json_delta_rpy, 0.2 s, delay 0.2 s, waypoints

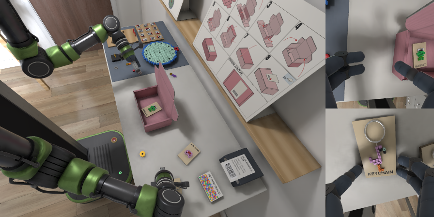R 388 -365 16, 0 0 -100, -25 -97 1, 61, tips 0 -40 145, 12 39 146, -12 37 146. L 443 192 118, 35 -19 -92, 2 -98 21, 46, tips 0 32 129, 12 -31 130, -12 -31 130. Base. Camera 346 -415 723, 20 49 -85, 95 -32 3

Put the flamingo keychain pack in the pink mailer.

{"right": {"position": {"x": -0.5, "y": -0.2, "z": -2.2}, "rotation": {"roll": -0.2, "pitch": 0.0, "yaw": 0.0}, "grip": 0.32, "thumb": {"thumb_x": 0.0, "thumb_y": 2.8, "thumb_z": 0.1}, "index": {"index_x": 0.0, "index_y": -6.7, "index_z": 0.0}, "middle": {"middle_x": 0.0, "middle_y": -3.6, "middle_z": 0.6}}, "left": {"position": {"x": 0.1, "y": -0.2, "z": 0.0}, "rotation": {"roll": 0.3, "pitch": -0.2, "yaw": -0.1}, "thumb": {"thumb_x": 0.0, "thumb_y": 0.7, "thumb_z": 0.6}, "index": {"index_x": 0.0, "index_y": 0.5, "index_z": -0.4}, "middle": {"middle_x": 0.0, "middle_y": -0.6, "middle_z": -0.5}}, "base": {"forward": 0.1, "left": 0.0, "turn_left": 0.0}}
